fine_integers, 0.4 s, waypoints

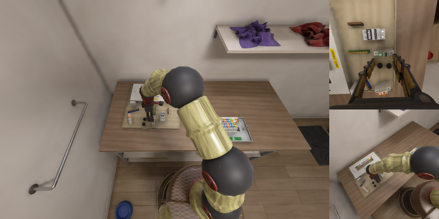R 514 338 934, -1 0 -100, -100 -6 1, 56. Base. Camera 48 202 1758, 54 4 -84, 8 -100 0
51380,33808,93374,22854,-21491,-92,5574,0,0,0

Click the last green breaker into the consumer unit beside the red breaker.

51395,33809,89927,22855,-21486,-81,5574,-11,0,0
